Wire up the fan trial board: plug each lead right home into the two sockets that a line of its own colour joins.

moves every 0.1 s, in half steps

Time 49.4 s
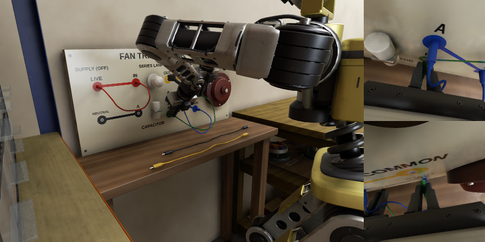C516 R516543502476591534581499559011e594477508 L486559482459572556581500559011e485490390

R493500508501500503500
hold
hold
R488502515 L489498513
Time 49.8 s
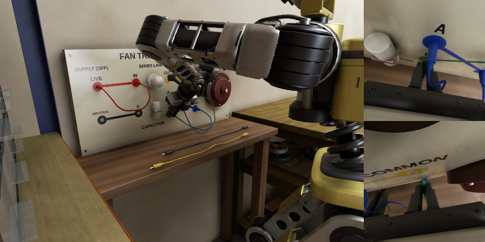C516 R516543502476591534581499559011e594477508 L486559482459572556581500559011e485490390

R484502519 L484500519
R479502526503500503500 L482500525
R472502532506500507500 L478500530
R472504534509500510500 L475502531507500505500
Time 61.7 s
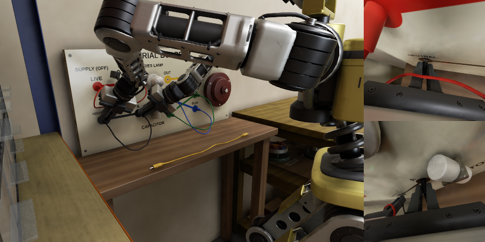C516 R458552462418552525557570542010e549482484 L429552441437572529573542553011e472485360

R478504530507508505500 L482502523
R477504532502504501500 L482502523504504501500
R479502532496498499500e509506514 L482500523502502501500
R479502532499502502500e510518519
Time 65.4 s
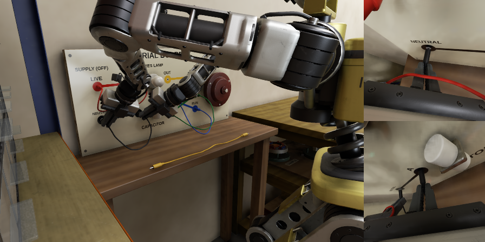C516 R459553457418552524557571542006e549486485 L431554436437573527573542554006e472485356

R500502506 L496500511
L496500511
R497502507e495496491 L493500512
hold
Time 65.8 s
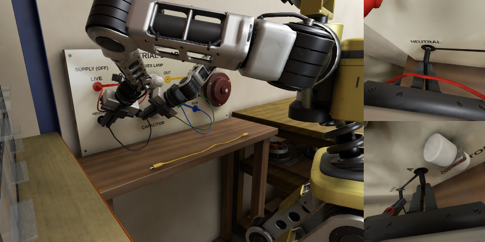C516 R459554457418551526557571542006e548486484 L431554436437572529573542554006e471485354

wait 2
L496500511
L494500510
L488500519
L483500528
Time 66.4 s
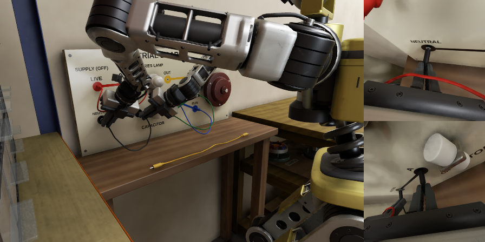C516 R459553457418551526557571542006e548486484 L431554436437572529573542554006e472485354

L475500537
L467500545
R499502504 L467500545505504504500
R499504504 L470500544e503504525
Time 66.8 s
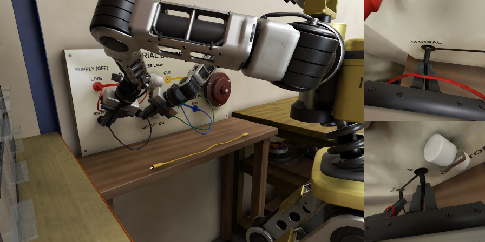C516 R459553457418551526557571542006e548486484 L431554436438574526573542554006e472485356

R495508507498500499500 L495508507498500499500 B500500500
hold
hold
hold
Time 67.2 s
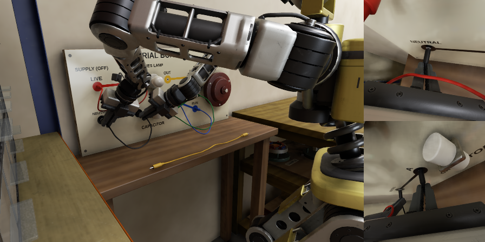C516 R459554457418551525557571541006e548486484 L432554436438574525573543554006e472484357

R494504509 L493508506
L493508506
hold
R496504509 L492508510502502501500
L490508513507506503500
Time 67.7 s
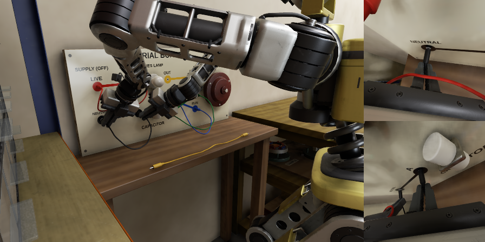C516 R459554457418551526557571541006e548486484 L431554436438574526573543554006e472484356

L486508518509508504500
L481508527507506503500
L475506535504504501500
L467506545
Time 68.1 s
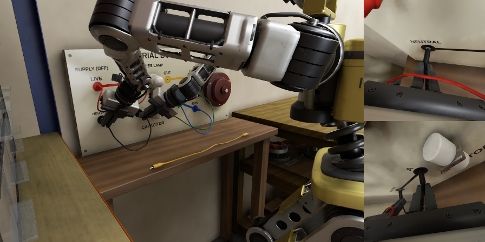C516 R459554457418551526557571541006e548486484 L431554436437573528573542554006e472485356

L461508551
R493508506 L493508506498500499500 B500500500
hold
hold
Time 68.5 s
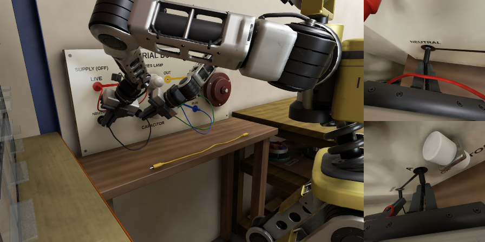C516 R459554457418551525557571541006e548486484 L431554436438574526573542554006e472484356

hold
L493510508
R494504509500502500520
L485508516
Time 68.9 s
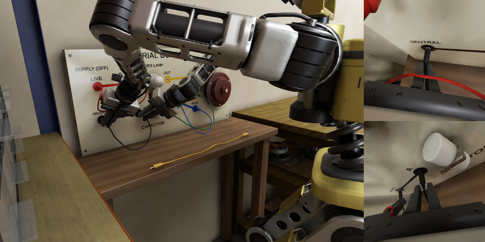C516 R459554457418551526557571541025e548486484 L431554436438574526573542554006e472484356

L479508526
R499506502 L473506537
L466506543
R495508507 L465504546506504502500
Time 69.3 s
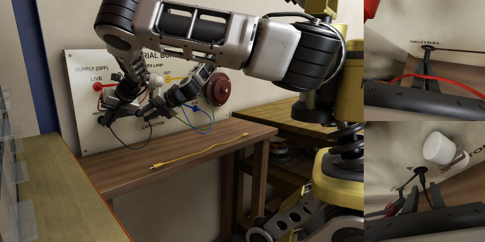C516 R459554456418551526557571542026e548486484 L432554436439576522573542554006e473484358

L462502547
R493510506 L493510506498500499500 B500500500
hold
hold
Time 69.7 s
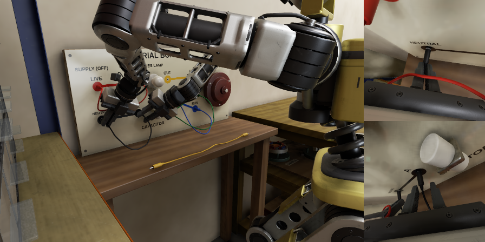C516 R459555457418551526557571541026e548487484 L431554436439577521573543554006e473484358

hold
R496502500 L493510506
L489510511502502501500
L483508521506504502500
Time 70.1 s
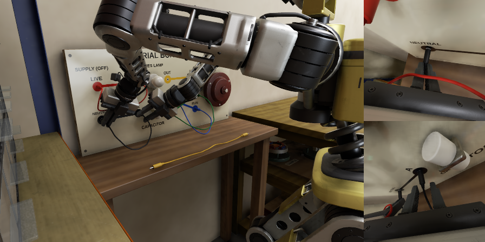C516 R459554457418551526557571541026e548487483 L431554436439576522573543554006e473484359

R499502502 L476506534507504503500
L471504542507506505500
L466502547509506506500
L466500547
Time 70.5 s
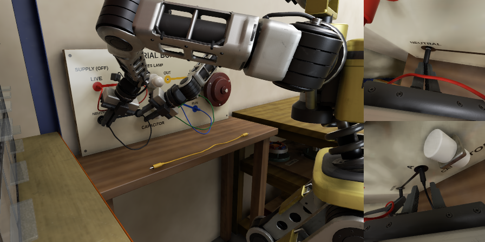C516 R459553456418551526557571542026e548486483 L431554436439576521572542554006e473485359

L493508506498500499500 B500500500
hold
hold
hold
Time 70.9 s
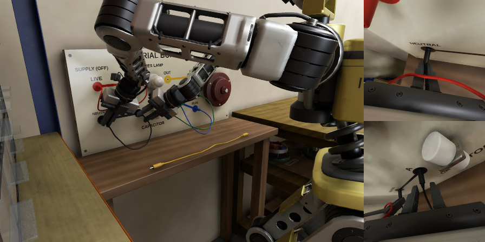C516 R459554457418551526557571541026e548486484 L431554436439577520572543554006e473484359

R496502499
L494508504501502498520
hold
R501502503 L496506505500500500500
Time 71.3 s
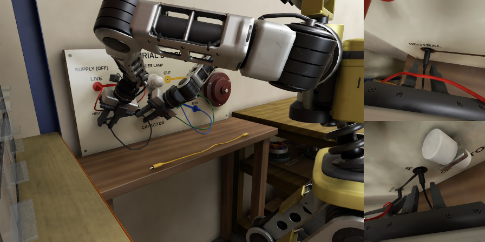C516 R458555457418551526557571541026e548486483 L430555437440577521573542554026e473485359

hold
R504498500 L505496498
R514496492 L511492489
R526488484 L521486478
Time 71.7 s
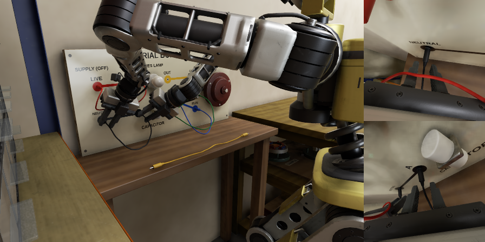C516 R460554455418551526557571541026e548486484 L432554435439577521573543554026e473484359

R540482475 L535478471
R544482474501502498500 L538476470
R535488482501506496500 L524482477501496498500
R528494489503512493500 L513490484501488496500
